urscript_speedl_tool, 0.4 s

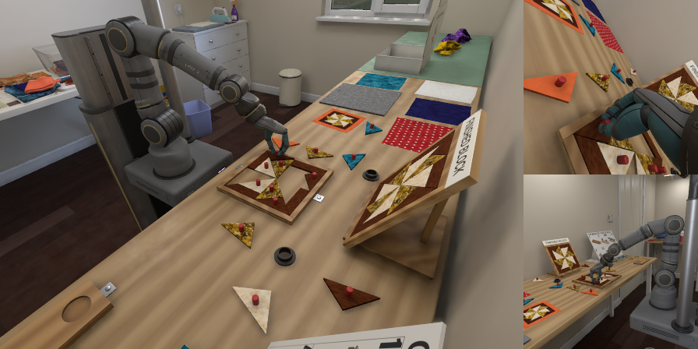R 25 429 677, 3 100 -8, 97 -4 -23, 5, tips 13 30 105, 18 47 106, 4 47 106. Base. Camera 462, -3 60 80, 100 5 0

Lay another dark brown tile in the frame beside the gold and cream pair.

speedl(in_tool([-0.003, 0.002, 0.011, 0.05, 0.15, 0.01]), a=5)
rq_move(255)
set_thumb([0.000, 0.000, 0.000])
set_index([0.000, 0.000, 0.000])
set_middle([0.000, 0.000, 0.000])
set_base([0.000, 0.000, 0.000])
